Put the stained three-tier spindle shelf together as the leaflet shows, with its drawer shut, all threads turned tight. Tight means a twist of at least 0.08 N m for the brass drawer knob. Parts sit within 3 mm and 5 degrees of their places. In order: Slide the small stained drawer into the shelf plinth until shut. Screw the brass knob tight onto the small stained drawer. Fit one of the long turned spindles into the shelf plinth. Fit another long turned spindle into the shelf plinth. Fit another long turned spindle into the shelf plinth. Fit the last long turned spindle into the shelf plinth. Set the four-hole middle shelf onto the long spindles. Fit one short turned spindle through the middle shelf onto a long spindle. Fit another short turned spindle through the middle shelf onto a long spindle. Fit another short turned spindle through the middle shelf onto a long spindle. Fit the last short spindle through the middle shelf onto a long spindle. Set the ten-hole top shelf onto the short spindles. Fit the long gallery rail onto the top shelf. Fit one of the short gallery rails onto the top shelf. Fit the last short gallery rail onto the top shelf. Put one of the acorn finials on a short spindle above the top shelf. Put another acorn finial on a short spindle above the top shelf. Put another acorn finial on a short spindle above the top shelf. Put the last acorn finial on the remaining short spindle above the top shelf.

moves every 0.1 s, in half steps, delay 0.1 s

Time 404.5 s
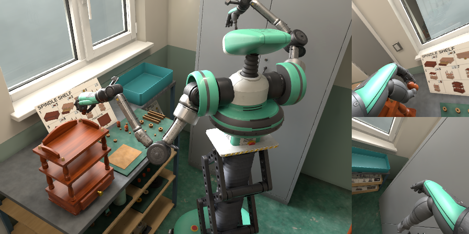C535 R584639673500600499472501596096t515488623i521606624m504606625r487607622l472604602e655633614 L398696540466592519594535496012t515468624i524442626m506441625r490457556l478458551e490714488

L443446421494492501500
L447448416493490497500
L451454412493488492500
L456460408493486489500
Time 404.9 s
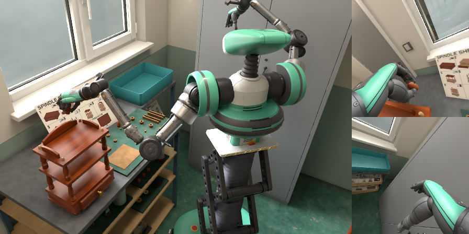C535 R584639673500600499472501596096t515488623i521606624m504606625r487607622l472604602e655633614 L385684521468594512595533501012t515468624i524442626m506441625r490457556l478458551e479704487

L461466405493484487500
L465470400493482484500t502491498
L470476394492480481500e469444488
L474482392493478479500e472442487
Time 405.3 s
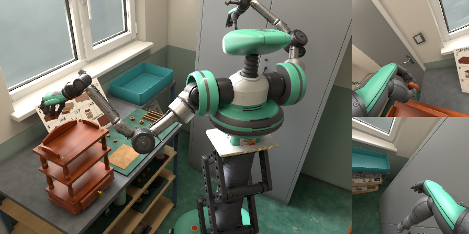C535 R584639674500600499472501596096t515488623i521606624m504606625r487607622l472604602e655633614 L377678500478597505597521511012t515468624i524442626m506441625r490457556l478458551e472694486

L476490396493480479500
L480498407492480481500
L482512424493484484500
L486524440494486488500
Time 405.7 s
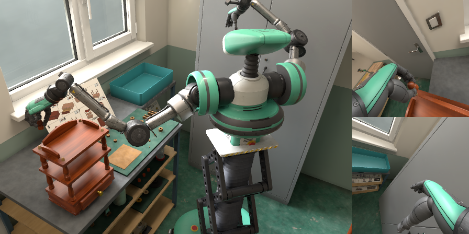C535 R584639673500600499472501596096t515488623i521606624m504606625r487607622l472604602e655633614 L373678481492600499597508523012t515468624i524442626m506441625r490457556l478458551e467684485

L491538460496492492500
L496548473497494495500
L497544488
L500530497
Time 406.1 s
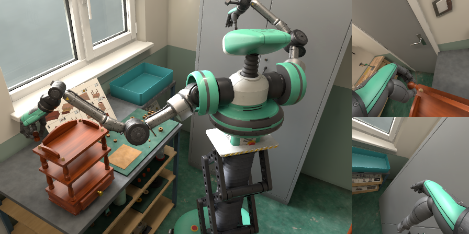C535 R584639673500600499472501596096t515488623i521606624m504606625r487607622l472604602e655633614 L372686475497600498596504527012t515468624i524442626m506441625r490457556l478458551e467684485

L502514501
hold
L500500500
hold
hold
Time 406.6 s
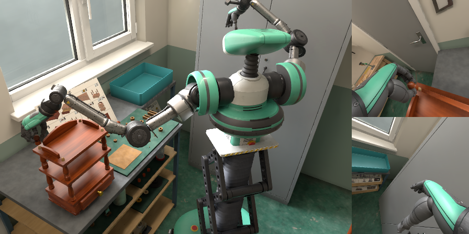C535 R584639674500600499472501596096t515488623i521606624m504606625r487607622l472604602e655633614 L372689475496600497596504527012t515468624i524442626m506441625r490457556l478458551e469686485

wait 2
L500500500
L500504500503500500500
L501508498506500499500
L501512498506500499500
L500512500
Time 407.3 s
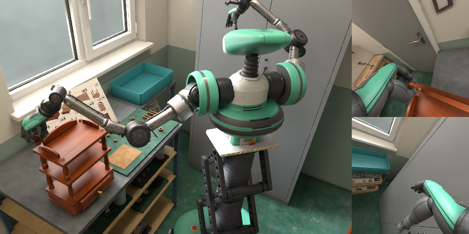C535 R584639674500600499472501596096t515488623i521606624m504606625r487607622l472604602e655633614 L372690475497600499596504527012t515468624i524442626m506441625r490457556l478458551e469687485

L500512500503500500500
L500512500
L500512500
L500512500
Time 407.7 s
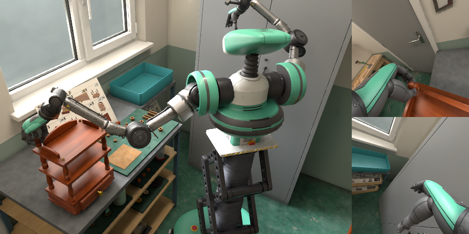C535 R584639673500600499472501596096t515488623i521606624m504606625r487607622l472604602e655633614 L372692475497600501596503527012t515468624i524442626m506441625r490457556l478458551e469688485

L500510500
L500508500
L500508500
L500508500
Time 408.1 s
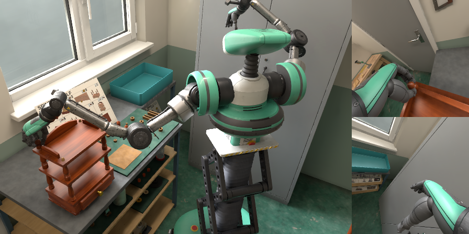C535 R584639673500600499472501596096t515488623i521606624m504606625r487607622l472604602e655633614 L372694475497600501596503527012t515468624i524442626m506441625r490457556l478458551e470689485

L500506500
L500506500
L500500500
hold
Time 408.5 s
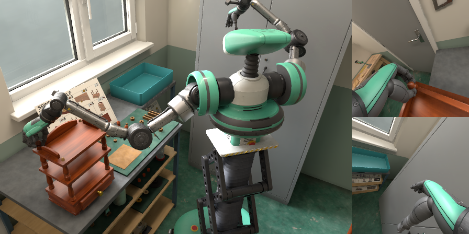C535 R584639674500600499472501596096t515488623i521606624m504606625r487607622l472604602e655633614 L372695475496600501596503527012t515468624i524442626m506441625r490457556l478458551e470690485

hold
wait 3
L500498500t501494498i499504499m500502499
Lt500499500i500501500m500501500
Lt500501500i500499500m500499500
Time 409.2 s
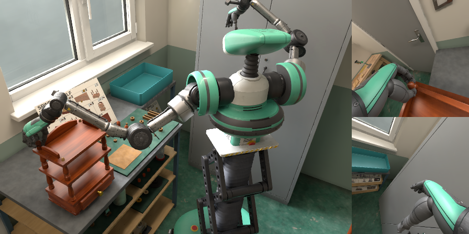C535 R584639673500600499472501596096t515488623i521606624m504606625r487607622l472604602e655633614 L372695475497600501596503527013t515468624i524442626m506441625r490457556l478458551e470690485

L500496500t500501500i500499500m500498500
Lt500502500i500498500m500497500
L501496498t500502500i500497500m500497500
L501496498t500506500i500491500m500494500r500501502l500501501
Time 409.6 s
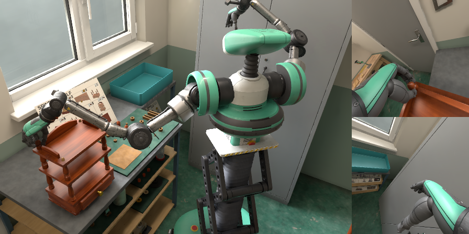C535 R584639673500600499472501596096t515488623i521606624m504606625r487607622l472604602e655633614 L372695475497600501596503527016t515470625i524440626m506439625r490457556l478458551e470689485

L500494500t500507500i500489500m500491500r501503503l501502505
L500486500r500502506l500501503
L500476500r500501504l501502505
L500454500i500499499l500500503
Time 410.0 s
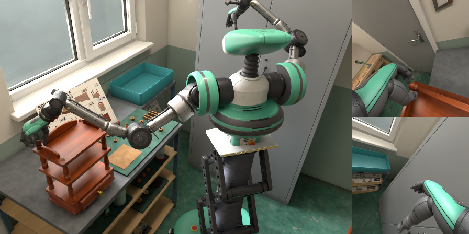C535 R584639673500600499472501596096t515488623i521606624m504606625r487607622l472604602e655633614 L372693475497600501596503527034t515478625i524429626m506429625r490460560l478459555e469688485

L502438504r500500502l500500502
L508434519500504500500r500500502l500500502
L517444537502508501500r500500502
L528464561504514501500r500500502
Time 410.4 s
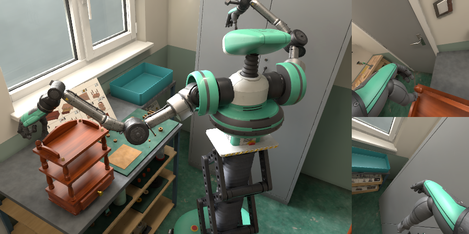C535 R584639673500600499472501596096t515488623i521606624m504606625r487607622l472604602e655633614 L373681478496600501597503525035t515478625i524428625m506429625r490460563l478460558e466683486

L537484581506520502500r500500502
L544500595506522502500r500500502l501501501
L547508602509524502500e519538502
L548512603509526502500e519536502
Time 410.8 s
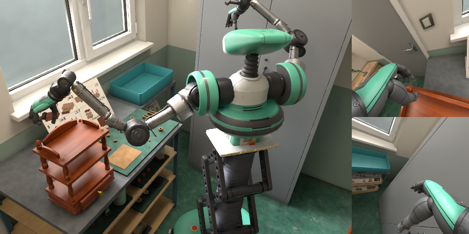C535 R584639673500600499472501596096t515488623i521606624m504606625r487607622l472604602e655633614 L381678495495600505599505512035t515478625i524428625m506429625r490460566l479461559e469690487

L548516603509526502500e519538505
L549522601510524503500
L551528600512526504500
L550534597513526506500
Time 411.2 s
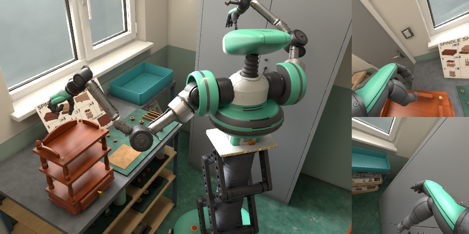C535 R584639673500600499472501596096t515488623i521606624m504606625r487607622l472604602e655633614 L391681516493599512600507495035t515478625i524428625m506429625r490460566l479461560e473698489

L551540593512526507500
L551548590514526508500
L552554588515528510500
L553558584512528510500
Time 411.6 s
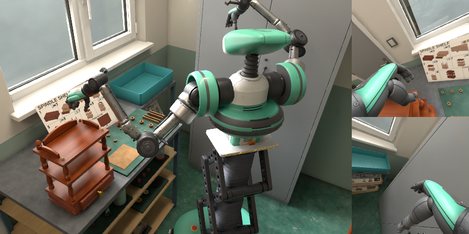C535 R584639673500600499472501596096t515488623i521606624m504606625r487607622l472604602e655633614 L402690535490597522596514478035t515478625i524428625m506429625r490460566l479461560e482710492

L554562582512526510500e563550505
L553564581509526508500e562542503
L554566579505528507500
L553566578501528506500
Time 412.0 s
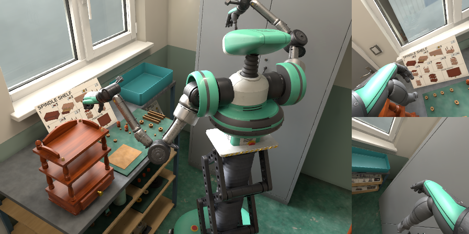C535 R584639674500600499472501596096t515488623i521606624m504606625r487607622l472604602e655633614 L412701550489595529591522464035t515478625i524428625m506429625r490460566l479461560e492717492

L554568577497526503500
L554568577492526501500
L557568576487526500500
L555568575484526500500
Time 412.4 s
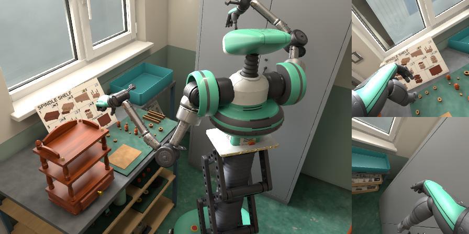C535 R584639673500600499472501596096t515488623i521606624m504606625r487607622l472604602e655633614 L424717568492596528580522444035t515478625i524428625m506429625r490460566l479461560e501722493

L556568574483526499500
L556570574481526498500
L555570575481526498500
L554570574481524498500
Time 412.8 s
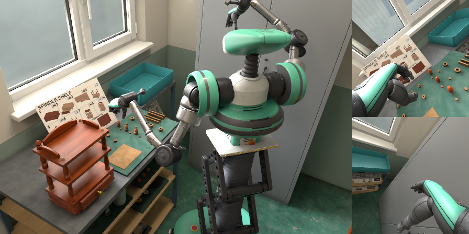C535 R584639673500600499472501596096t515488623i521606624m504606625r487607622l472604602e655633614 L435730581496598517570515430035t515478625i524428625m506429625r490460566l479461560e500722495

L552570570483522499500
L545574559486520499500
L536576547488518498500
L526574534491512498500
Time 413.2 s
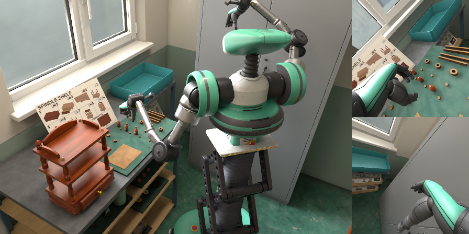C535 R584639674500600499472501596096t515488623i521606624m504606625r487607622l472604602e655633614 L446745594499600505557504418035t515478625i524428625m506429625r490460566l479461560e497722500

L520568523496508499500
L510552513497504500500
L505534504
L502514501
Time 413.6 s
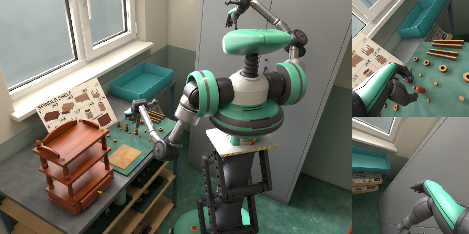C535 R584639674500600499472501596096t515488623i521606624m504606625r487607622l472604602e655633614 L450759600500600500552500414035t515478625i524428625m506429625r490460566l479461560e498723503

hold
hold
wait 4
L498510496
L497522495501502498500
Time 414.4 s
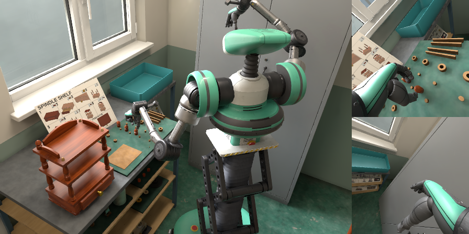C535 R584639674500600499472501596096t515488623i521606624m504606625r487607622l472604602e655633614 L450761600500600500552500414035t515478625i524428625m506429625r490460566l479461560e499724503

L498538496
L498546499
L500542500
L500530500
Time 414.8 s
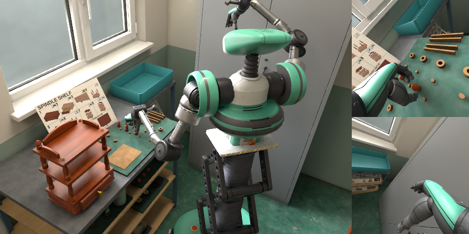C535 R584639673500600499472501596096t515488623i521606624m504606625r487607622l472604602e655633614 L450768599501600500551500414035t515478625i524428625m506429625r490460566l479461560e499724503

L500516500
hold
hold
hold
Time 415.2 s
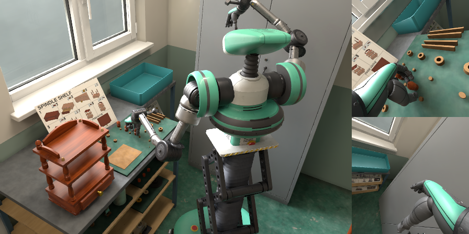C535 R584639673500600499472501596096t515488623i521606624m504606625r487607622l472604602e655633614 L450772599500600500551500414035t515478625i524428625m506429625r490460566l479461560e500724503

Lt500494499i500504500m500505500
hold
Lt500495500i500504500m500505500
Lt500497500i500504500m500505500
Lt500497500i500504500m500505500
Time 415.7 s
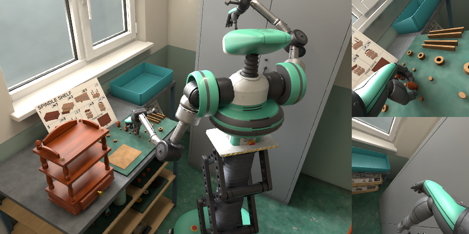C535 R584639674500600499472501596096t515488623i521606624m504606625r487607622l472604602e655633614 L450772599500600500551500414023t515472624i524433625m506435625r490460566l479461560e500724503

Lt500496500i500504500m500505500
Li500504500m500505500
Lt500497500i500504500m500505500
Lt500499500i499500500m500501500
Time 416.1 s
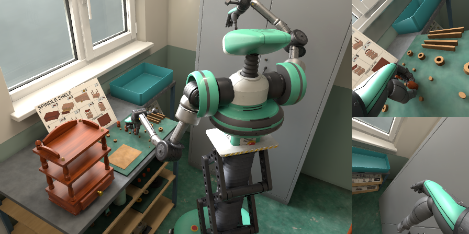C535 R584639674500600499472501596096t515488623i521606624m504606625r487607622l472604602e655633614 L450772599500600500551500414016t515470625i524438625m506440626r490460566l479461560e500724503

Lt501494498i499501499m500501498r500499499l500500499
Lt501490497i499502499m500503498r500500497l501500497
Li499503499
Lt500493498i499504499r500500497l501500497
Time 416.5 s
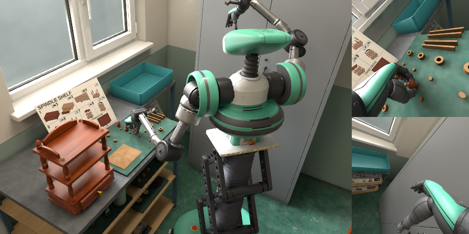C535 R584639674500600499472501596096t515488623i521606624m504606625r487607622l472604602e655633614 L450772599500600500551500414015t515468624i524437625m506440625r490460564l479461557e500724503

Li499505499r500500497l501500497
Lr500500497
Lr500500497l500500498
hold
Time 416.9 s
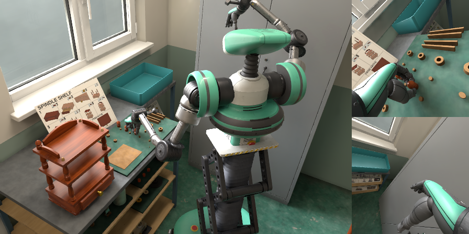C535 R584639674500600499472501596096t515488623i521606624m504606625r487607622l472604602e655633614 L450772599500600500551500414015t515468624i523437625m506440625r490460560l479461554e500724503

L500494500i500504499r500499497l500499498
L501484498
L500466497
L500446497500500503500t500497499r499499499l500499499
L499434489503500505500t500497500m500501500r499498500l500499500
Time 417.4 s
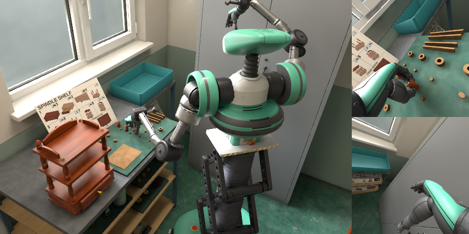C535 R584639674500600499472501596096t515488623i521606624m504606625r487607622l472604602e655633614 L450767599500600500551500414012t515467623i524438625m506442625r490459557l479460552e499724502

L496432476507500511500
L492436463512500514500r500499501
L487442449515500517500t501495498m500502499
L483444438516500515500t501494498r500500499
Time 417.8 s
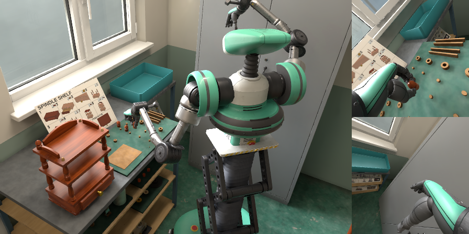C535 R584639674500600499472501596096t515488623i521606624m504606625r487607622l472604602e655633614 L448755595493600505551508414013t514467624i524438625m506442625r490458558l479459552e500723496

L477442433514502511500i499504499r500499499l500499499
L471438431513502506500t501494499m500503499r500499498
L467432430510504503500
L462426429510504500500
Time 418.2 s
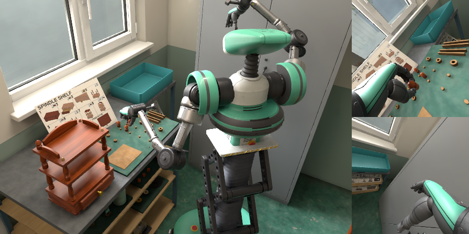C535 R584639673500600499472501596096t515488623i521606624m504606625r487607622l472604602e655633614 L443741580485597517549523416012t515467624i524438625m506442625r490457556l478458551e504717480

L460422429508504496500
L458420428507504495500
L458418428507504495500
L456418427507504495500
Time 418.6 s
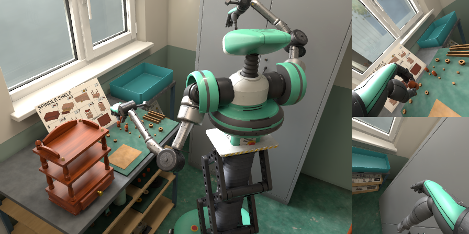C535 R584639673500600499472501596096t515488623i521606624m504606625r487607622l472604602e655633614 L434724566487596523547527416012t515467624i524438625m506442625r490457556l478458551e502710472

L456418427505504494500
L455420428503506493500
L452422428499506494500
L450422431495508496500
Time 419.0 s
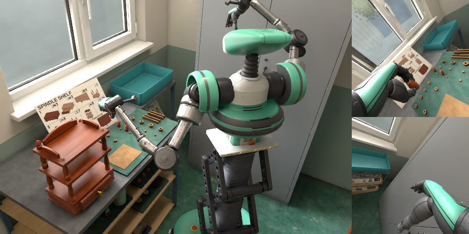C535 R584639673500600499472501596096t515488623i521606624m504606625r487607622l472604602e655633614 L425707551492596528545528415012t515467624i524438625m506442625r490457556l478458551e496705470

L447420435493508497500
L443422436490510497500
L440424437484512497500
L440430441480514499500
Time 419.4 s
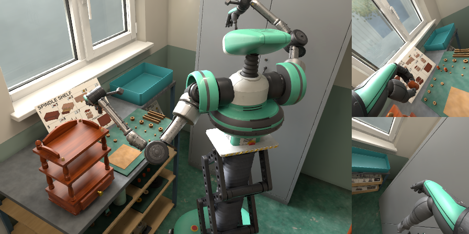C535 R584639673500600499472501596096t515488623i521606624m504606625r487607622l472604602e655633614 L416693539495597524540524412012t515467624i524438625m506442625r490457556l478458551e486697471

L443440446479514501500
L451460456479512501500
L459482465482510501500
L469506475486508502500
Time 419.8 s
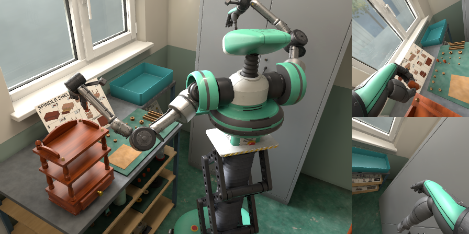C535 R584639673500600499472501596096t515488623i521606624m504606625r487607622l472604602e655633614 L404681527497599511531512406012t515467624i524438625m506442625r490457556l478458551e474683475

L480528484490504502500
L490538490494502501500t500495499m500501500
L497534495t499497499i500503499r500500501
L498522499l501501501
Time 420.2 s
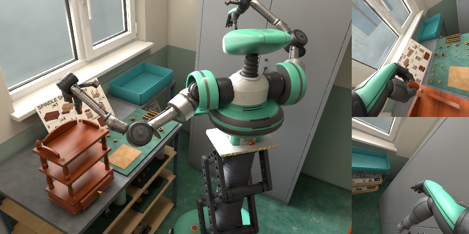C535 R584639674500600499472501596096t515488623i521606624m504606625r487607622l472604602e655633614 L399686523497600504527505404012t515467624i524438625m506442625r490457556l478458551e472681476

Lr500501501
Lt501496499r500501501
hold
hold
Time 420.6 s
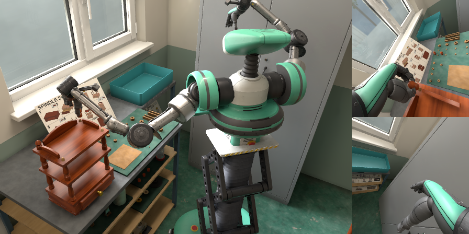C535 R584639673500600499472501596096t515488623i521606624m504606625r487607622l472604602e655633614 L399688523497600504527505404012t514467624i524438625m506442625r490458558l479459552e472682476

hold
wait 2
L501502498
L500504497499500502500
L500508497
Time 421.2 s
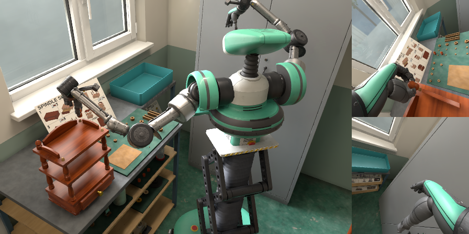C535 R584639673500600499472501596096t515488623i521606624m504606625r487607622l472604602e655633614 L399688523497600504527505404012t514467624i524438625m506442625r490458558l479459552e473682475

L500510497
L500510497
L498510499
L498510499
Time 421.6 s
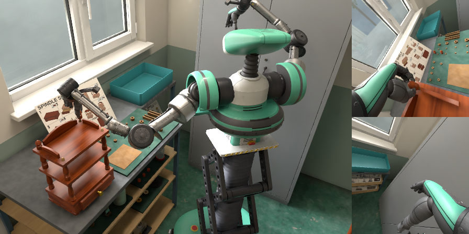C535 R584639673500600499472501596096t515488623i521606624m504606625r487607622l472604602e655633614 L399690522496600504527504404012t514467624i524438625m506442625r490458558l479459552e473683475

L500510500
L500510500
L500510500
L500508500
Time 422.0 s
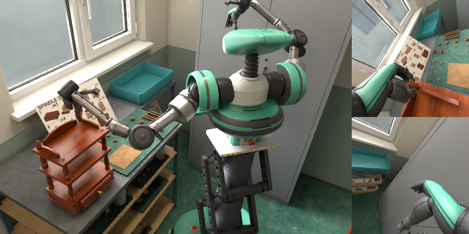C535 R584639673500600499472501596096t515488623i521606624m504606625r487607622l472604602e655633614 L399692522496600504527504404012t514467624i524438625m506442625r490458558l479459552e474684475

L500508500
L501508498
L501506498t502496499l500500501
L500504500e505498494
